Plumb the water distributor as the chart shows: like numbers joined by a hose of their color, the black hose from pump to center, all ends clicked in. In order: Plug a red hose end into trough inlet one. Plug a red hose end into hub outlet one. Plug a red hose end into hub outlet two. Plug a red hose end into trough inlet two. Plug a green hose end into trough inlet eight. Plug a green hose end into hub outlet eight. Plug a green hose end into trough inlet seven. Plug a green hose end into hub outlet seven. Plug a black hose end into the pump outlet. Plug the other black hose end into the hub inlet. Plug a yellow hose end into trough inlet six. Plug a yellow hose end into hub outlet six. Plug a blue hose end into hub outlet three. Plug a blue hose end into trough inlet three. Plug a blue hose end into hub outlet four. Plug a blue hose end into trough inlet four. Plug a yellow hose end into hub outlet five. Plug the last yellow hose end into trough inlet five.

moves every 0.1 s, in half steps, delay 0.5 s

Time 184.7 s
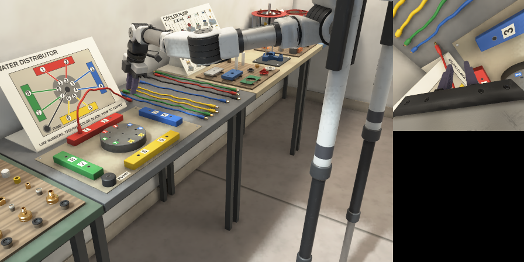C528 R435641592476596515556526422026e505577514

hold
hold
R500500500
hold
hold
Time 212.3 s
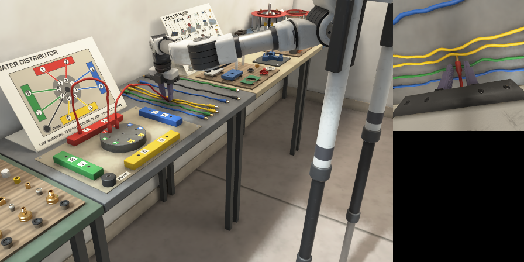C528 R468656610507599512585500448019e505585524

R482426485478506517500
R460430463472508523500e491432512
R438464441470508524500e496448505
R421484426469508522500e497460506
R419490422469508522500e499470503
R416488421470508524500e500476500
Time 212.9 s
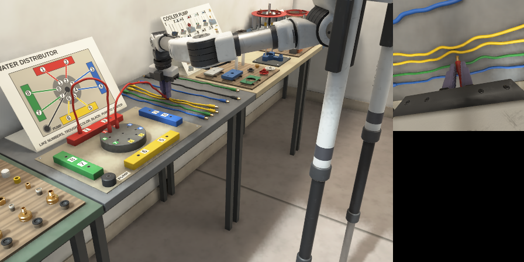C528 R467651609503600507585501447012e504583524

R417488423468510525500e499478505
R417490423468510525500e499484505
R418488425470508524500e500486507
R421492426470508524500e500494507
R424500428472508523500e500502507
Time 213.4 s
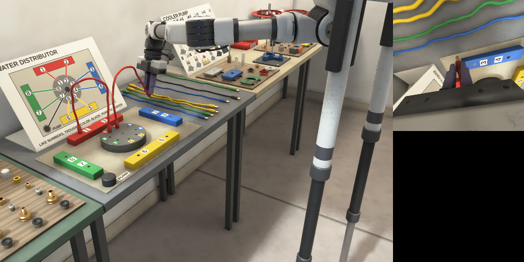C528 R450644592483597481580503440012e503570526

R436514437474508519500
R451524450479508516500
R472520472487504510500
hold
hold
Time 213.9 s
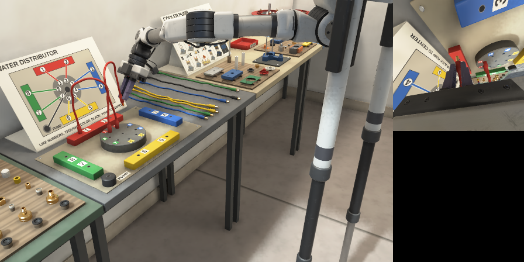C528 R428641572461582458574502433012e503566528

hold
hold
R501510502500502500500
R502520503
R502522503
